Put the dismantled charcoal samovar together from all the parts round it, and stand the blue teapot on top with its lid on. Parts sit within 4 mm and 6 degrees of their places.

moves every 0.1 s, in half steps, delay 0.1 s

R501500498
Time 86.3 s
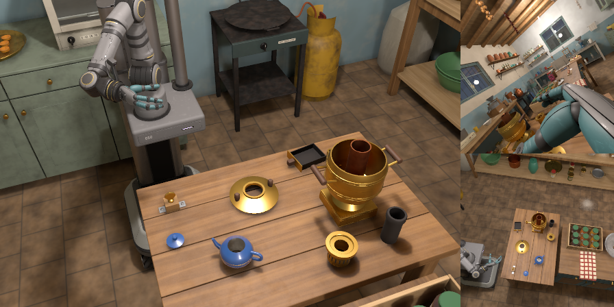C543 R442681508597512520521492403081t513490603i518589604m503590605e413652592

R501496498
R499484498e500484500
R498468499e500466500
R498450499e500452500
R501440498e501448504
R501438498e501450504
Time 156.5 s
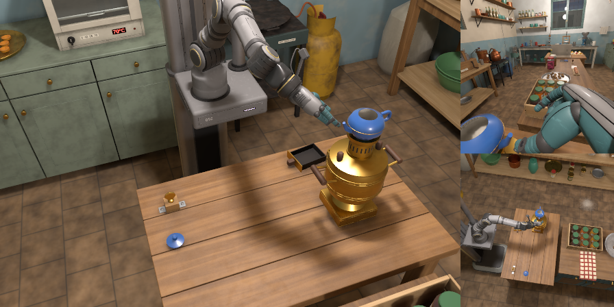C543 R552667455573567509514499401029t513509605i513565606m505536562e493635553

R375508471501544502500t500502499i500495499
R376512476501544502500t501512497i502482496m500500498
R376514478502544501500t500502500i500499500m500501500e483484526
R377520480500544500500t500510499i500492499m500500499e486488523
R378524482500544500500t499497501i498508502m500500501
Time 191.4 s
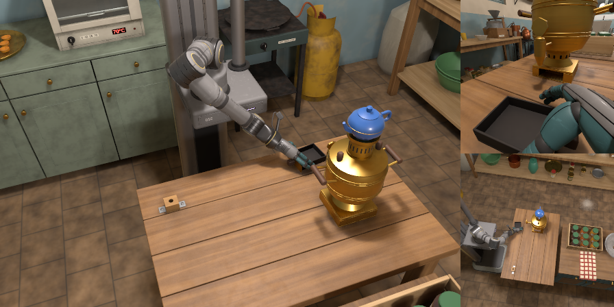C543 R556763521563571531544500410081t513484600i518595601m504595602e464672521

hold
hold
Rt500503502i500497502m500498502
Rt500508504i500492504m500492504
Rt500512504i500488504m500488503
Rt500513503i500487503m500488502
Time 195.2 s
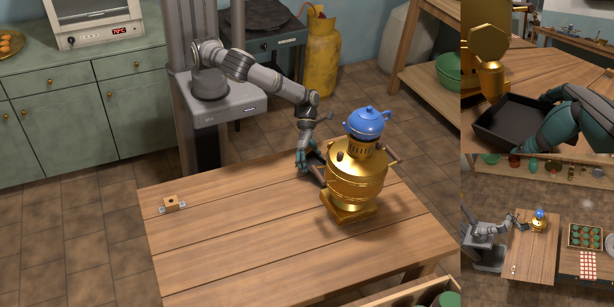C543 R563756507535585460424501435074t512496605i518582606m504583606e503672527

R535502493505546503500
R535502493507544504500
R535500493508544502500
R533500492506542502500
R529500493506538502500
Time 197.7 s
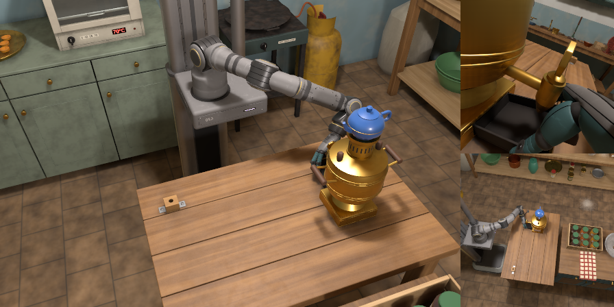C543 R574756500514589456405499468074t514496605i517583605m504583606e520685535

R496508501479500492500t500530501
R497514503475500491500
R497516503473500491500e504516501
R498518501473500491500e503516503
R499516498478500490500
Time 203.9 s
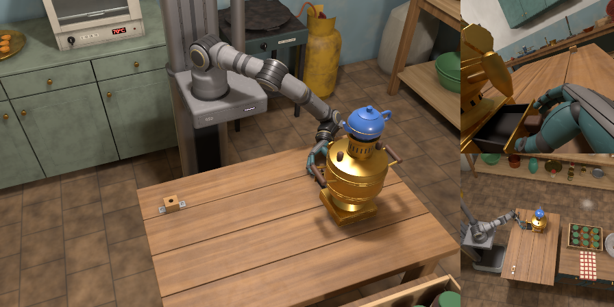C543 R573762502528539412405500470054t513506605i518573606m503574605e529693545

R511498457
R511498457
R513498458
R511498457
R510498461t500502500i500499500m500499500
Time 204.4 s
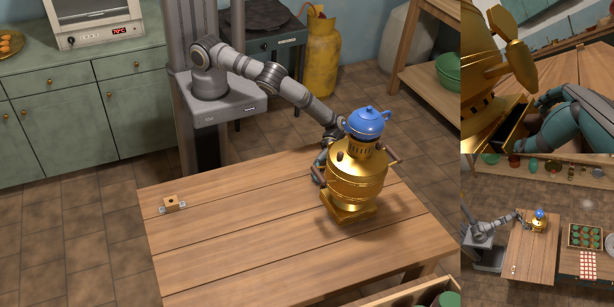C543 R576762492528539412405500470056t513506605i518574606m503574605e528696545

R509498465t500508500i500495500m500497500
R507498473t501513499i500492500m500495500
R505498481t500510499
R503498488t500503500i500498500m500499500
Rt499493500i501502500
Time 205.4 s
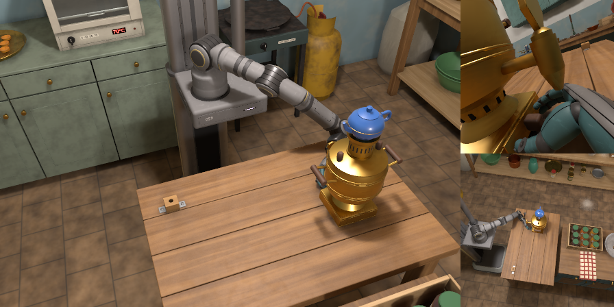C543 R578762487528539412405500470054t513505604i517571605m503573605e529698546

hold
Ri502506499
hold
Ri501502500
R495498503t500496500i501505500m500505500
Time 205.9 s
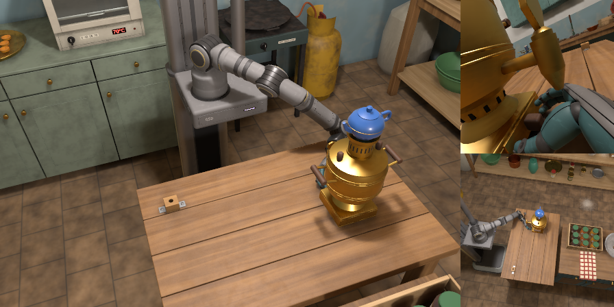C543 R578762487527539412404500470058t513505604i518578605m503573605e529699546

R490496522t500490500i501510500m500510500
R482496545t500486499i500511499m500515500
R474494574500498500500t500488499i499506500m500512500
R470494591i499502500
R467494601502498499500i499500500
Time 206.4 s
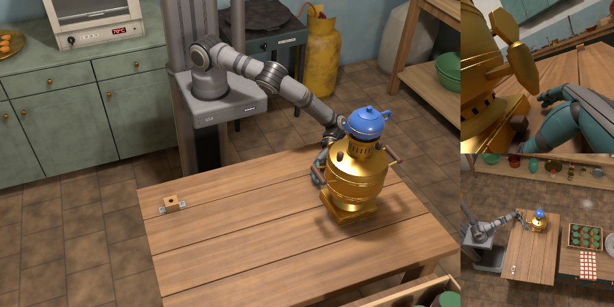C543 R574761499528539412405500469081t512490603i518589604m503589605e528692545

R467494603e509462515
R465496602e519458532
R468496597e526464544
R473498580e522474541
R481498557e518484534
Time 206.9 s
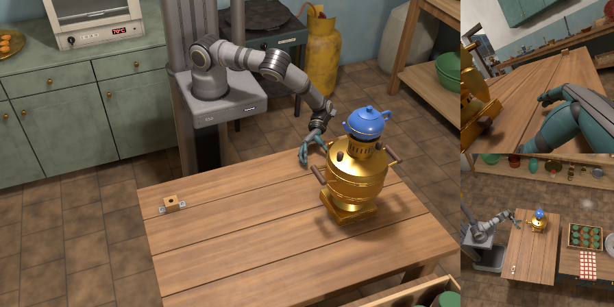C543 R567760520529539413405501468081t512489603i518589604m503590605e532684551

R488500530e512490524
Re505494512
R498500501500500500500
hold
hold
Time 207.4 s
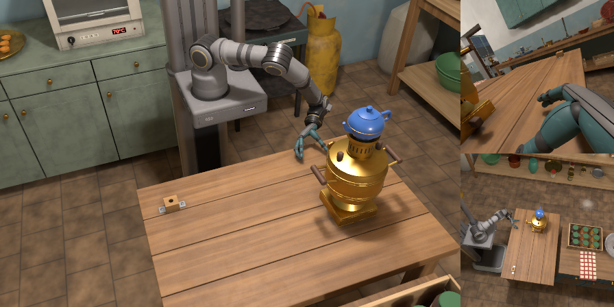C543 R566760524529539413405501469081t512489603i518589604m503590605e533683554

hold
hold
hold
hold
hold
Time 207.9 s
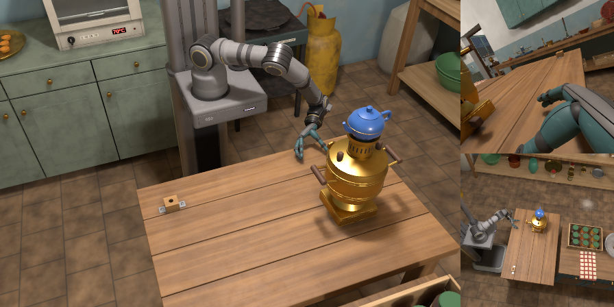C543 R566760524529539413405501469081t512489603i518589604m503590605e533683554

hold
hold
hold
hold
hold
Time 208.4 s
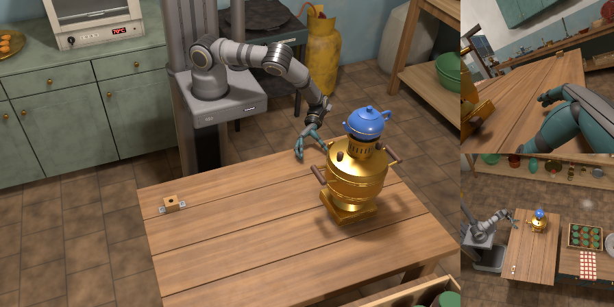C543 R566760524529539413405501469081t512489603i518589604m503590605e533683554

done
